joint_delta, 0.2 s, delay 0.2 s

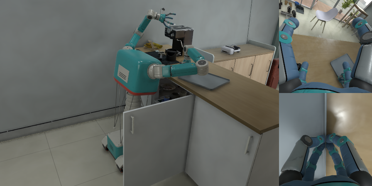R joints 95 65 -57 120 107 -101 20, 400 -204 868, -1 0 -100, 53 85 0, 1, tips 0 -7 123, 7 0 123, 0 8 122, -8 0 122. L joints 108 66 -27 107 -104 81 28, 488 164 1247, 84 -48 -24, 10 -31 95, 120, tips 0 67 123, 66 0 123, 0 -66 123, -67 0 123. Torso joints 229. Base. Camera -956 -1723 1618, 46 78 -43, 87 -50 3

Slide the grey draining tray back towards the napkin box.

R459575516464487490383499t500517489i475500482m500477483r523500483 L500500500500500500500501t500500500i500500500m500500500r500500500 B500500500
